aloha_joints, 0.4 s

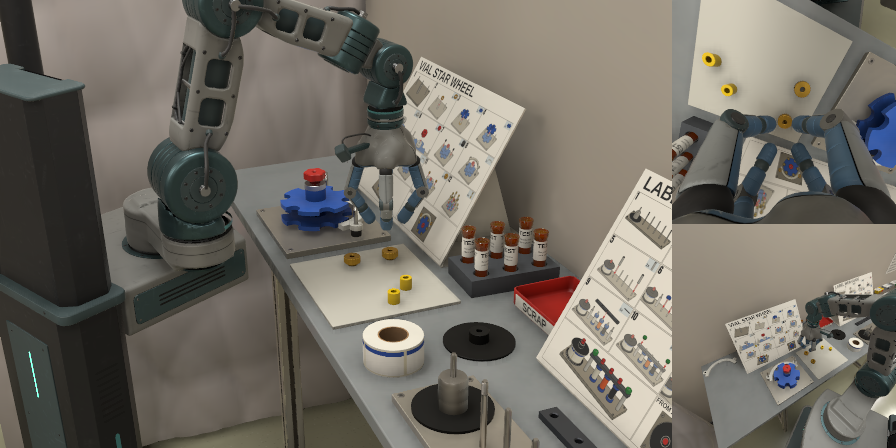R joints 109 -87 8 115 0 57 -61, 315 -278 94, 0 0 -100, 77 64 0, 36, tips 0 -27 158, 28 0 157, 0 28 158, -27 0 157. Torso joints 574. Base. Camera -757 -1177 687, 66 63 -40, 68 -73 -4
[1.899, -1.523, 0.136, 2.007, -0.005, 0.998, -1.061, 0.22, 0.000, -0.027, 0.158, 0.028, 0.000, 0.157, 0.000, 0.028, 0.158, -0.027, 0.000, 0.157, 0.574, 0.000, 0.000, 0.000]

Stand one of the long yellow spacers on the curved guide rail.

[2.085, -1.446, 0.262, 1.961, 0.006, 0.916, -1.502, 0.23, 0.000, -0.028, 0.158, 0.028, 0.000, 0.158, 0.000, 0.028, 0.158, -0.028, 0.000, 0.158, 0.574, 0.000, 0.000, 0.000]
